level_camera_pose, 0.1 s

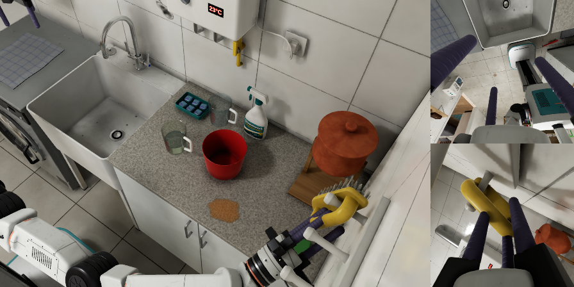R 229 678 304, 79 -40 46, 60 37 -71, 39. L -705 841 1179, 0 100 0, 82 0 -58, 116. Camera 1344, 0 81 59, 100 0 0
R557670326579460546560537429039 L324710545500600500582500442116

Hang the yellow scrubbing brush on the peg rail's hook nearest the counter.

R557670326580461546560538429078
